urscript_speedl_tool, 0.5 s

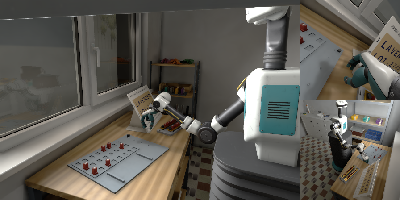R -6 464 1127, 1 100 -1, -81 1 59, 29, tips 15 25 125, 24 69 126, 7 69 125, -10 40 65, -22 39 59. Base. Camera 544, 0 25 97, 100 -2 0

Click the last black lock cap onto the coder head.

speedl(in_tool([0.102, 0.174, 0.009, 0.00, 0.00, 0.00]), a=5)
rq_move(176)
set_thumb([0.000, 0.000, 0.000])
set_index([0.000, 0.000, 0.000])
set_middle([0.000, 0.000, 0.000])
set_ring([0.000, 0.000, 0.003])
set_little([0.000, 0.000, 0.000])
set_base([0.000, 0.000, 0.000])
